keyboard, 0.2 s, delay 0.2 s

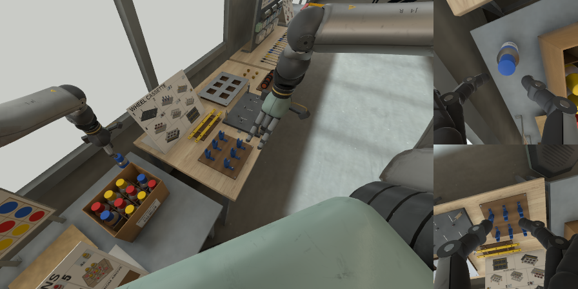R 187 428 404, 0 100 0, -65 0 -76, 37, tips 0 -28 145, 23 102 129, 0 26 147, -23 100 132. L -478 609 435, -5 100 6, 58 7 -81, 46, tips 0 32 145, 23 -102 129, 0 -32 147, -23 -100 131. Base. Camera 803, 0 79 61, 100 0 0

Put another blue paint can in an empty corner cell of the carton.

R> x1 L> a1 f23 w1 x4 thumb 0 2 0 index 0 -2 -1 middle 0 -3 0 ring 0 -2 -1
